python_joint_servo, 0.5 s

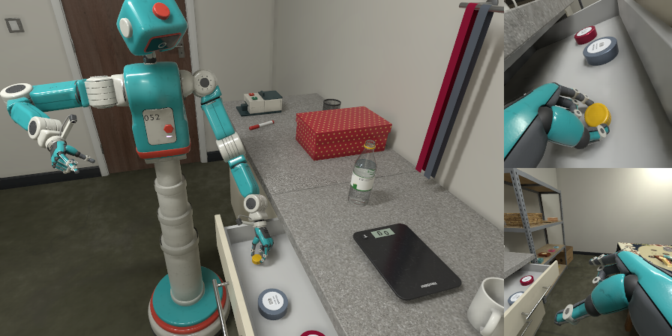R joints 104 99 -110 134 -126 13 -92, 325 -178 377, 34 77 -53, 94 -25 23, 47, tips 10 -8 81, 10 69 82, 4 28 49, -6 26 44, -14 26 40. L joints 24 17 -6 34 61 -16 -7, 391 233 23, 24 -40 -88, -86 -51 -1, 16, tips 10 -12 82, 11 -48 83, 4 -29 45, -6 -26 40, -14 -26 36. Torso joints 433. Camera 1056 36 773, -82 22 -53, 26 97 0
right.servo_j([1.821, 1.734, -1.922, 2.347, -2.207, 0.234, -1.599])
right.gripper.move(0.047)
right.move_thumb(0.010, -0.008, 0.081)
right.move_index(0.010, 0.069, 0.082)
right.move_middle(0.004, 0.028, 0.049)
right.move_ring(-0.006, 0.026, 0.044)
right.move_little(-0.014, 0.026, 0.040)
left.servo_j([0.424, 0.302, -0.107, 0.600, 1.073, -0.272, -0.125])
left.gripper.move(0.016)
left.move_thumb(0.010, -0.012, 0.082)
left.move_index(0.011, -0.048, 0.083)
left.move_middle(0.004, -0.029, 0.045)
left.move_ring(-0.006, -0.026, 0.040)
left.move_little(-0.014, -0.026, 0.036)
torso.move(0.433)

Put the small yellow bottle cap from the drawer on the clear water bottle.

right.servo_j([1.820, 1.730, -1.923, 2.344, -2.208, 0.234, -1.597])
left.servo_j([0.279, 0.337, -0.007, 1.040, 0.617, -0.553, 0.373])
left.gripper.move(0.002)
left.move_thumb(0.011, -0.029, 0.078)
left.move_index(0.012, -0.033, 0.078)
left.move_middle(0.004, -0.029, 0.042)
left.move_ring(-0.006, -0.026, 0.038)
left.move_little(-0.014, -0.027, 0.034)
